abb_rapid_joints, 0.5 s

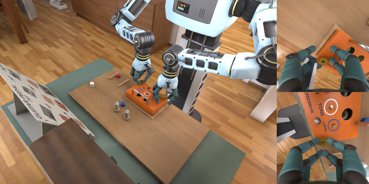R joints 36 25 -63 113 43 -106 82, 356 -66 83, -1 -4 -100, 97 -23 0, 16, tips 19 -16 129, 19 17 130, -19 5 130, -19 -5 130. L joints 73 37 -102 116 64 -79 -151, 375 101 82, 7 4 -100, 59 -81 1, 35, tips 19 26 131, 19 -25 131, -19 -25 131, -19 26 131. Torso joints 706. Base. Camera 875 367 665, -54 -46 -71, -68 73 5
T_ROB_R: MoveAbsJ [35.6,25.5,-63.1,112.6,43.5,-106.0,82.5], vmax, fine, tool0;
T_ROB_R: g_MoveTo 16.5;
T_ROB_R: Set_thumb [18.7,-16.1,129.1];
T_ROB_R: Set_index [18.6,16.6,130.1];
T_ROB_R: Set_middle [-18.6,5.0,129.9];
T_ROB_R: Set_ring [-18.6,-4.7,130.1];
T_ROB_L: MoveAbsJ [73.3,37.1,-101.5,115.7,63.9,-78.7,-150.8], vmax, fine, tool0;
T_ROB_L: g_MoveTo 34.9;
T_ROB_L: Set_thumb [18.8,25.6,131.1];
T_ROB_L: Set_index [18.6,-25.5,131.2];
T_ROB_L: Set_middle [-18.6,-25.5,131.4];
T_ROB_L: Set_ring [-18.6,25.8,130.9];
Set_torso [706.3];
Set_base [0.0,0.0,0.0];

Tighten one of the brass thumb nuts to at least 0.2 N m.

T_ROB_R: MoveAbsJ [35.7,25.8,-63.2,113.2,44.1,-106.2,89.5], vmax, fine, tool0;
T_ROB_R: g_MoveTo 1.5;
T_ROB_R: Set_thumb [18.6,1.9,121.1];
T_ROB_R: Set_index [19.6,-17.3,110.2];
T_ROB_R: Set_middle [-18.6,-25.5,107.3];
T_ROB_R: Set_ring [-18.6,25.9,107.4];
T_ROB_L: MoveAbsJ [73.2,36.5,-101.8,115.1,63.6,-79.1,-150.4], vmax, fine, tool0;
T_ROB_L: g_MoveTo 35.1;
T_ROB_L: Set_thumb [18.8,25.7,131.0];
T_ROB_L: Set_index [18.6,-25.5,131.1];
T_ROB_L: Set_middle [-18.6,-25.4,131.5];
T_ROB_L: Set_ring [-18.6,33.9,133.1];
Set_base [-0.2,0.2,0.0];
